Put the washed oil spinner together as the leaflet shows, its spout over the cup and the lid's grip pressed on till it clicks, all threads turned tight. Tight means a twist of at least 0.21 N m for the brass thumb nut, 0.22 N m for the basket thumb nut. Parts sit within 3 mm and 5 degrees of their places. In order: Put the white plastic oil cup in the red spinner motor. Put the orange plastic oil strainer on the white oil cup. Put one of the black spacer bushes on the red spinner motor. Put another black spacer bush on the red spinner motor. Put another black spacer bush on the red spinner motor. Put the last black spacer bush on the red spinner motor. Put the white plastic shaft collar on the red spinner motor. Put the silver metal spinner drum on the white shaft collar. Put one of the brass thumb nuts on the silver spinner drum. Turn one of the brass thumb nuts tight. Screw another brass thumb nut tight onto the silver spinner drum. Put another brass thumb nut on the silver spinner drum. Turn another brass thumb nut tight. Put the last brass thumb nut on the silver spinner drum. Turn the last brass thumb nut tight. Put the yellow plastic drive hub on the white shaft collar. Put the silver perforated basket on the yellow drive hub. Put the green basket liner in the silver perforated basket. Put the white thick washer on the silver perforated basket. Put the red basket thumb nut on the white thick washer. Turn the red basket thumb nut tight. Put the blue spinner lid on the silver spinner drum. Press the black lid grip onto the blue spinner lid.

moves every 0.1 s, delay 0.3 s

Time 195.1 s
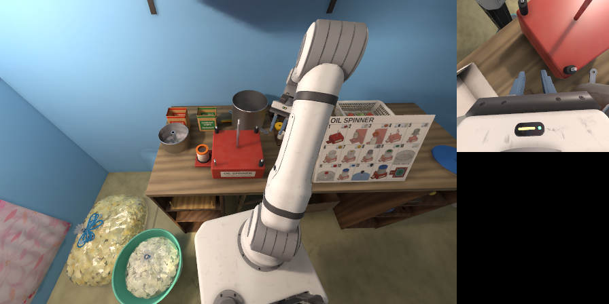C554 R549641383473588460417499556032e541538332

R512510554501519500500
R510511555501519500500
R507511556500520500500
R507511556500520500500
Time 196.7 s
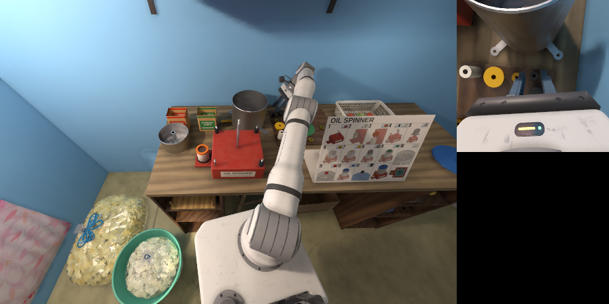C554 R563658445453588491481500598032e557596364

R500525500
R500513500
R500505500
hold
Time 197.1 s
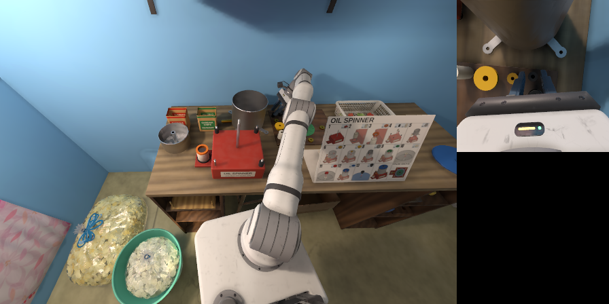C554 R563667445453588491482500598032e557600364

hold
hold
hold
R500500500500500500477
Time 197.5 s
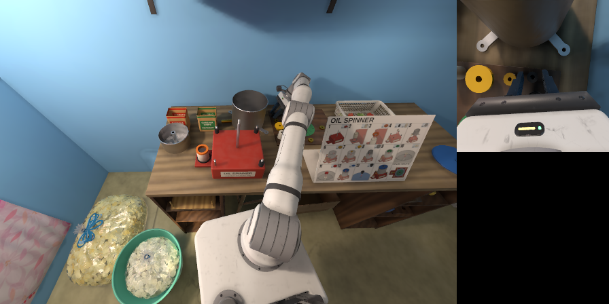C554 R563671445453588491482500598038e557602365

hold
hold
hold
hold
hold
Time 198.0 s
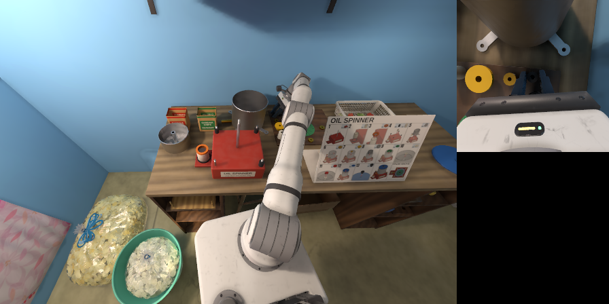C554 R563671445453588491482500598022e557602365

R500491498500499500500
R499476495500497500500
R496469485500493500500
R491472471500488500500
R488477459500484500500
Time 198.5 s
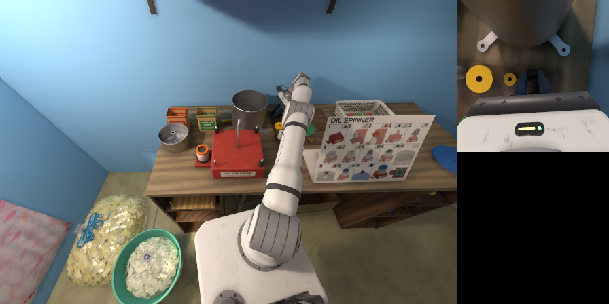C554 R563670445453588491481500598021e557601365

R486481452499483500500
R485484449499483500500
R485485448499482500500
R486484448499482500500
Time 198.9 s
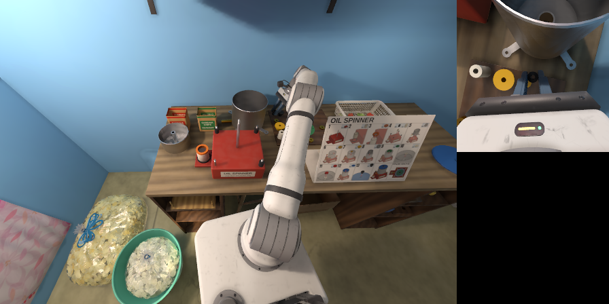C554 R559658434455588484466499594021e554579360

R486485449500482500500
R485486449500483500500
R485485449499483499500
R486485449499482500500
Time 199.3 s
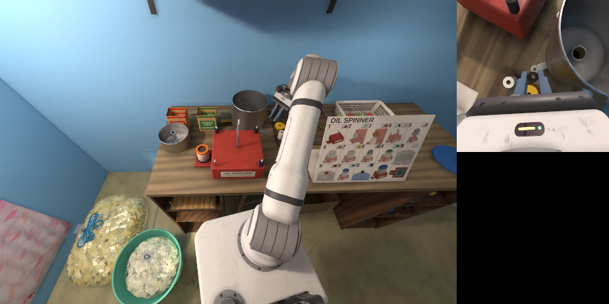C554 R553651412460588473443500582021e548557349

R486485450499482500500
R486485450499482500500
R486485450499483500500
R486485450499483500500
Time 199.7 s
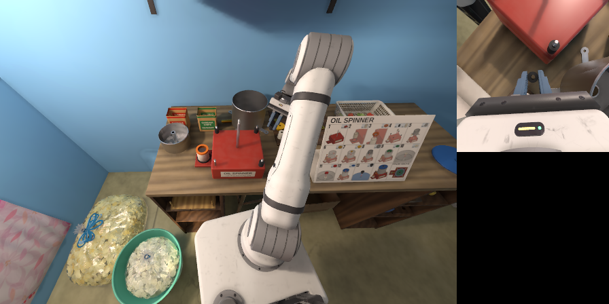C554 R546645390469588464424499565021e541541337

R485485451500482500500
R483485452500482500500
R480485453499483500500
R476485457499483500500
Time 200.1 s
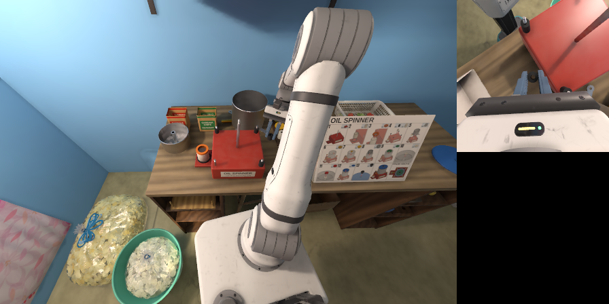C554 R539639368479588457410500543021e534529322

R470485461499483500500
R464486467499483500500
R458487476500483500500
R453489487500483500500
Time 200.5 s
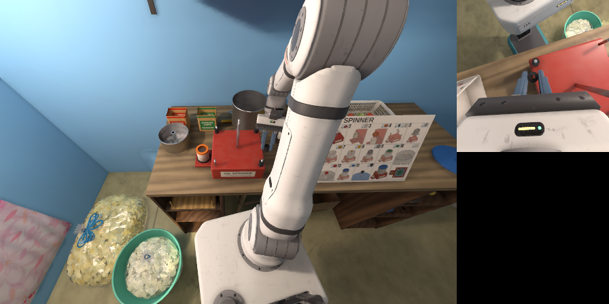C554 R530632348491588453402500518021e526521305

R450491499499483501500
R449493508499483501500
R448495514500483501500
R449498516500483501500
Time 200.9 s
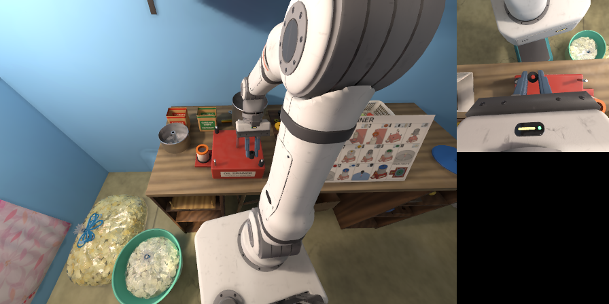C554 R513627337504588453400501492021e519517293

R450504517500483501500
R456512516500485500500
R469521511500490500500
R483523507500495501500
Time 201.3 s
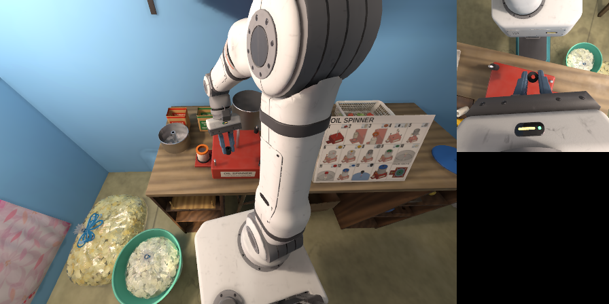C554 R492625342516588455406500467021e511519298

R493513503500498501500
R498503501
hold
hold
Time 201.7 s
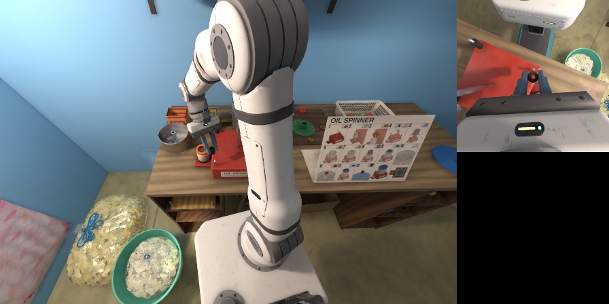C554 R479632346523587457412500452021e501524307

hold
hold
R500500500
hold
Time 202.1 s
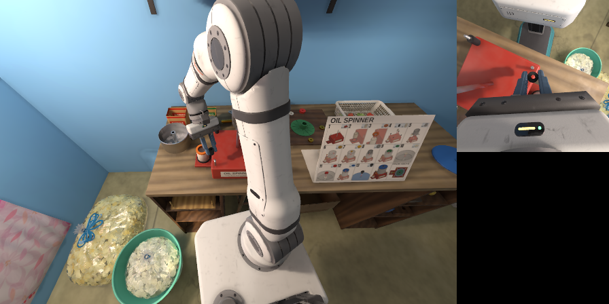C554 R478633346523588458413499451021e501524308

hold
R504502494
R507504489
R508503488
R506503490
R504505495
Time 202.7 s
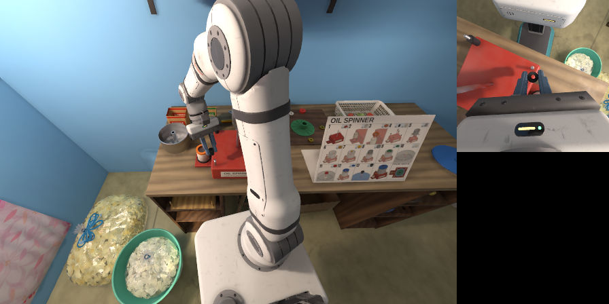C554 R479634345523588458413499451021e501524307

R501508498
R500509500
R500510500
R500515500
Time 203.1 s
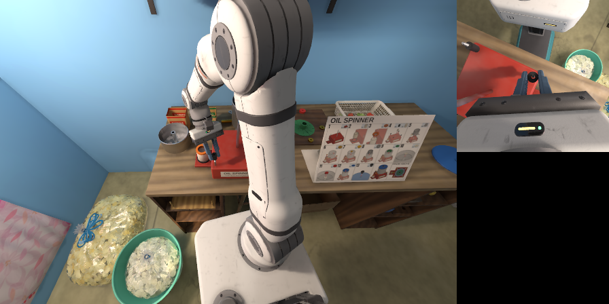C554 R481635342523588458413500451021e502523305

R500519500
R500521500
R500519500
R500511500
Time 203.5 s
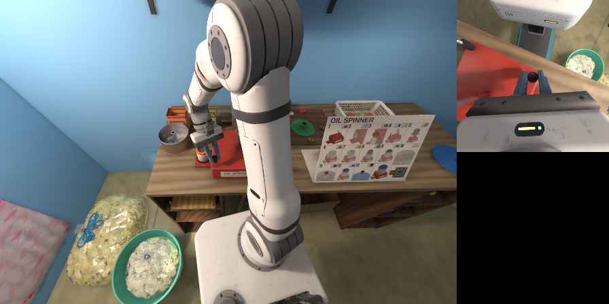C554 R481640342523588458413500451021e501524308

hold
hold
R500502500500500500527
hold
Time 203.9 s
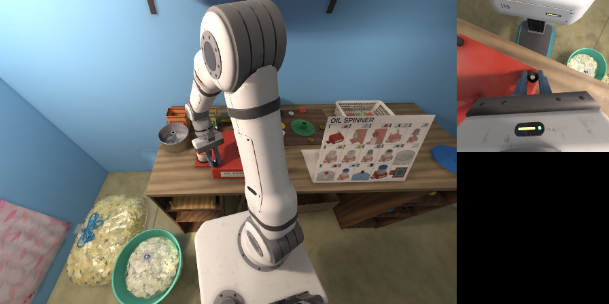C554 R481648341523587457413500451021e498527313

hold
hold
hold
R500499500
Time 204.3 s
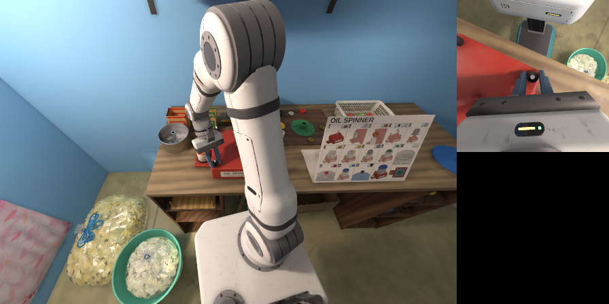C554 R481648341523587457413500451030e498527313

R500488500
R500469500
R504461510
R511468527
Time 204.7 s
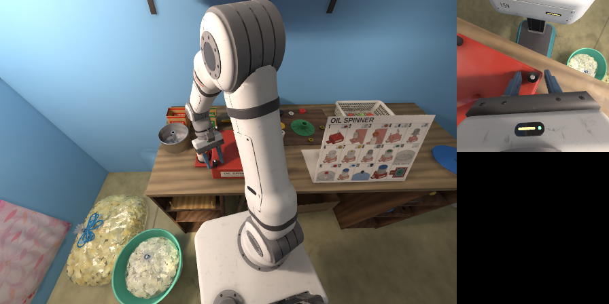C554 R481648341523587457413500451048e498527313

R516481543500499500500
R518492550500498499500
R520498551500497499500
R522500552500497500500
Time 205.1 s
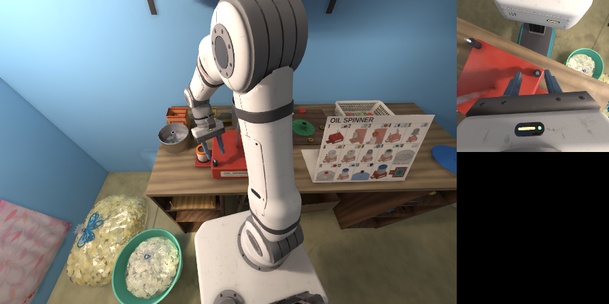C554 R483635347523588458413499451048e503524309

R525501551500497500500
R528502548500497499500
R532503545501497499500
R536503541501497500500
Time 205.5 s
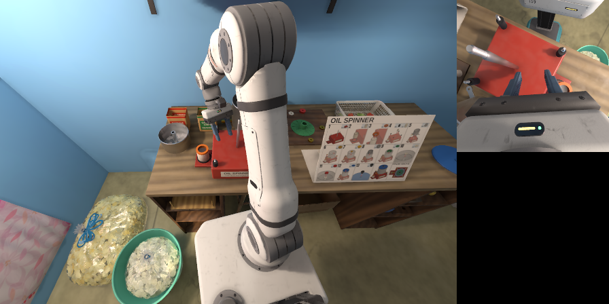C554 R492632368524588458414499448048e504529320

R542504536501497500500
R546505531500497499500
R549506525500497499500
R552506519501497500500
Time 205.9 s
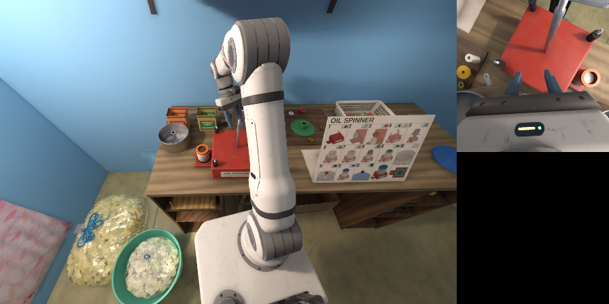C554 R506633388526588459417499445048e508536332

R554506512501497500500
R554507507500497499500
R554508505500497499500
R555508504500497500500
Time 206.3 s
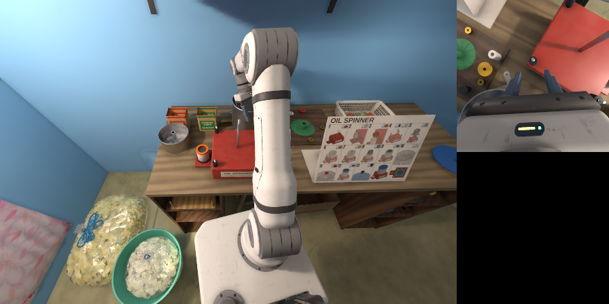C554 R527636399528588461419499442048e516541339

R553513503501497500500
R548523503501497499500
R536530503500497499500
R520532502
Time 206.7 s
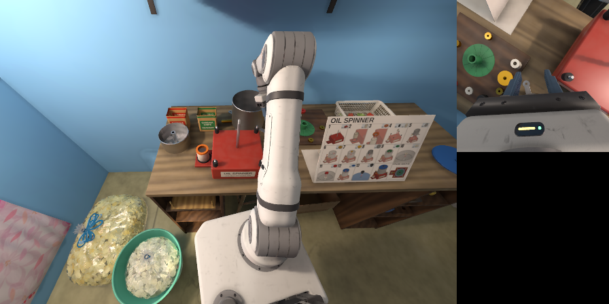C554 R550639401529588462421499438048e527543342

R508525501500498500500
R502512500
hold
hold
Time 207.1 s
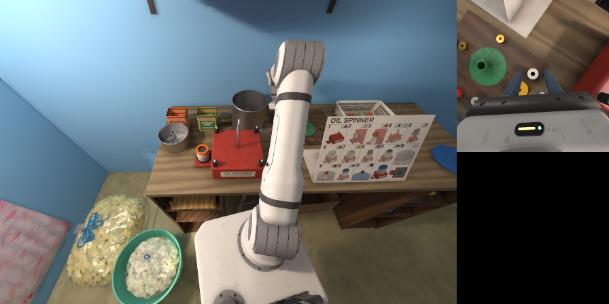C554 R566651402531588463424500436048e534549346

hold
hold
R500514499
R499527498
R499530499
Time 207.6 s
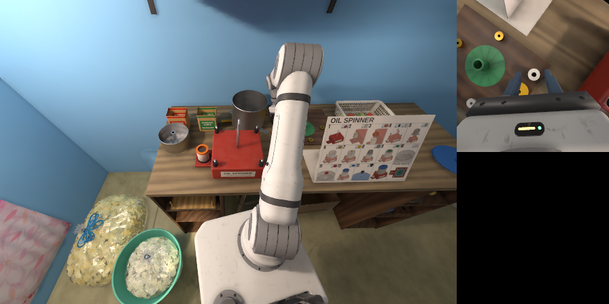C554 R567654402531588463424500435048e535550347

R500523500
R500513500
hold
hold
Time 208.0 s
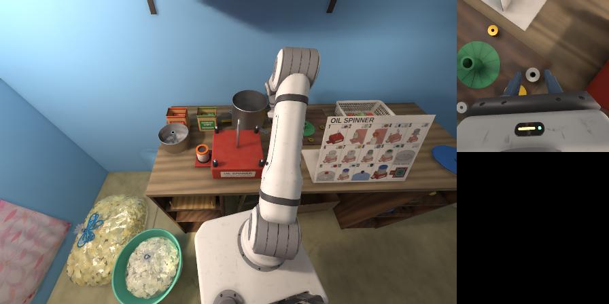C554 R566663401531588463424500435048e535554350

hold
hold
R500500500501500500478
hold
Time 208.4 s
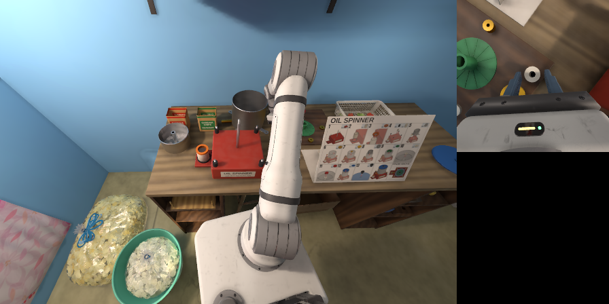C554 R566666402531588463424500435048e535556352

hold
hold
hold
hold
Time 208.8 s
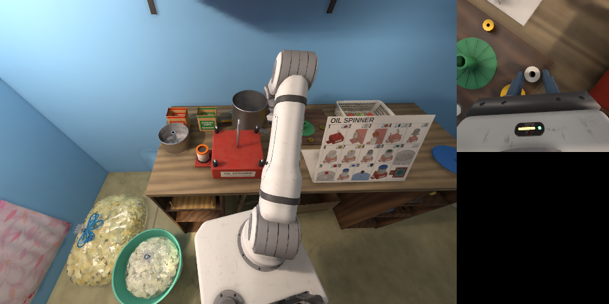C554 R566666402531588464424500435036e535556352

R500497499500500500495
R500484499
R498468498500498500500
R491457494500495500500
R482454489499493500500
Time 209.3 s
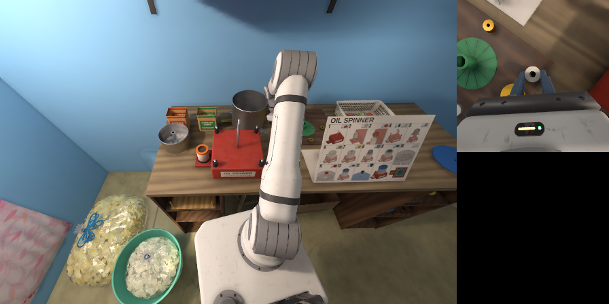C554 R566666402531588464424500435030e535555351

R475457485499493500500
R470461482500493500500
R467463480500493500500
R465464480499493500500
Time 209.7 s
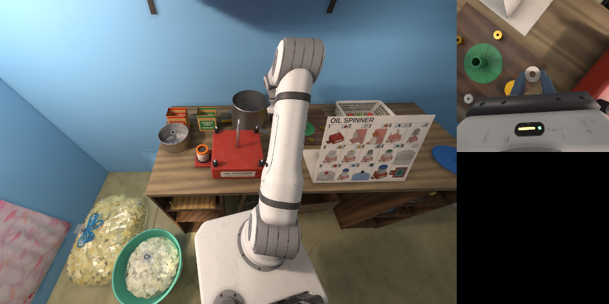C554 R562650399533588466429500430030e531545343

R465466480499493500500
R465466480500493500500
R465466479500493500500
R466466479500493501500
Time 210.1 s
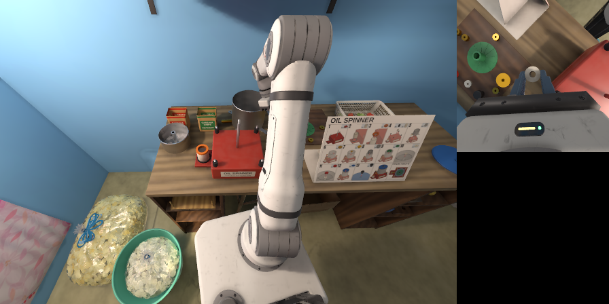C554 R548633391537588470437500422030e523533330

R466466479499493501500
R465466479499493500500
R465466479499492500500
R465466480500492500500
